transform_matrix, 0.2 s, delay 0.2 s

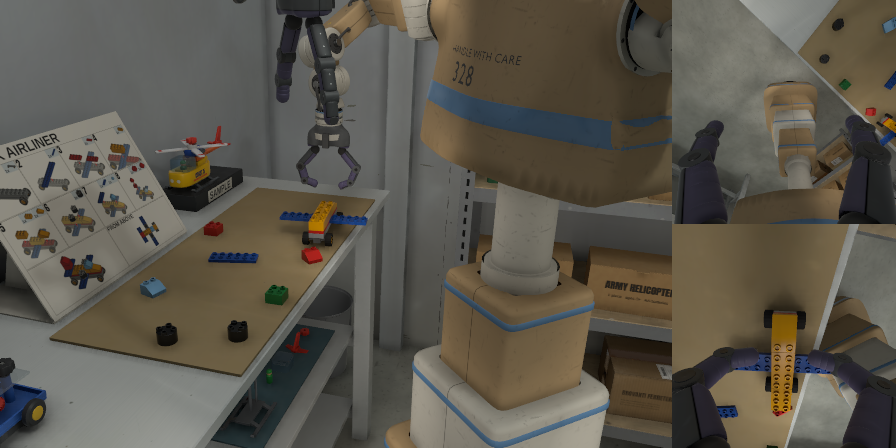R 139 -481 895, 1 -2 -100, -82 58 -1, 46, tips 0 -32 130, 0 31 131. L 407 45 1195, 0 0 -100, 0 -100 0, 126, tips 0 75 146, 0 -74 147. Base. Camera 684 723 1326, -40 -84 -36, -91 42 0
right matrix: -0.578 -0.816 0.006 0.139 -0.816 0.578 -0.016 -0.481 0.009 -0.014 -1.000 0.895; gripper: 0.046; thumb: 0.000 -0.032 0.130; index: 0.000 0.031 0.131
left matrix: 1.000 -0.001 -0.001 0.407 -0.001 -1.000 0.003 0.045 -0.001 -0.003 -1.000 1.195; gripper: 0.126; thumb: 0.000 0.075 0.146; index: 0.000 -0.074 0.147
base: 0.000 0.000 0.000

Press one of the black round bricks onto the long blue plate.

right matrix: -0.577 -0.816 0.006 0.137 -0.816 0.577 -0.013 -0.482 0.007 -0.013 -1.000 0.895
left matrix: 1.000 -0.001 0.000 0.405 -0.001 -1.000 0.004 0.044 0.000 -0.004 -1.000 1.196
base: 0.007 0.007 0.000
